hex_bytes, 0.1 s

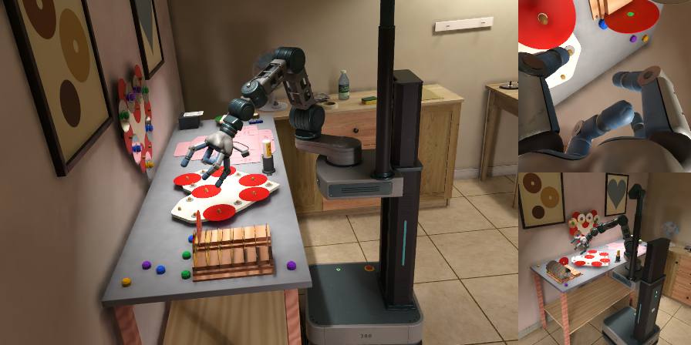R -251 610 1379, -58 70 -43, -64 -71 -30, 130, tips 0 -75 157, 29 0 158, 0 75 158, 24 0 98. Base. Camera 793, -4 41 91, 100 9 0

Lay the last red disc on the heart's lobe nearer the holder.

95483983A7947B86CF2FB800800800800800800800800800800800800800800800
